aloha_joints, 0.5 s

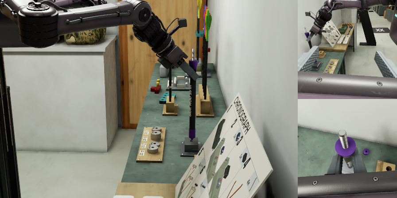R joints 65 63 -66 106 -51 -27 -77, 616 -239 254, 67 16 -72, 24 -97 0, 18. L joints -48 54 48 139 -50 52 -138, 297 156 382, 9 -99 -7, -99 -8 -14, 110. Torso joints 781. Base. Camera 478 -1564 583, 0 96 -29, 100 0 -1
[-0.845, 0.939, 0.837, 2.429, -0.873, 0.916, -2.412, 1.00, 1.130, 1.101, -1.156, 1.854, -0.883, -0.464, -1.348, 0.16, 0.781, 0.000, 0.000, 0.000]

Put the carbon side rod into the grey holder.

[-0.844, 0.939, 0.836, 2.429, -0.873, 0.916, -2.413, 1.00, 1.111, 1.100, -1.166, 1.861, -0.855, -0.479, -1.356, 0.00, 0.781, 0.000, 0.000, 0.000]
